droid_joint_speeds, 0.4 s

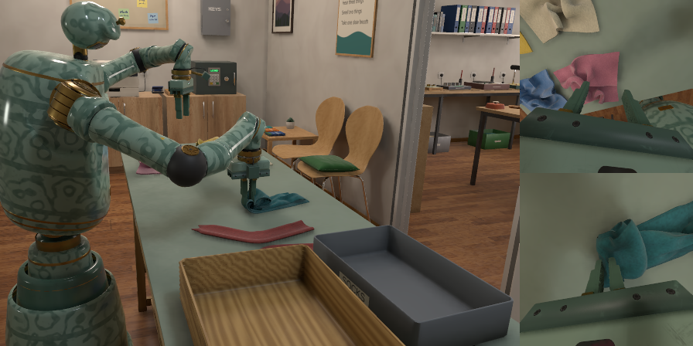R joints 73 41 -62 97 112 -123 -1, 531 -222 27, 1 3 -100, 100 4 1, 11. L joints 123 51 -92 121 148 -118 81, 419 206 212, 1 0 -100, -50 -87 -1, 60. Torso joints 247. Base. Camera 153 -1426 469, 31 91 -28, 95 -32 2

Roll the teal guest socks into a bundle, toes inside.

[0.01, -0.01, -0.02, 0.01, 0.00, -0.01, 0.02, 0.95, 0.00, 0.00, 0.00, 0.00, 0.00, 0.00, 0.00, 0.46, 0.000, 0.000, 0.000, 0.000]
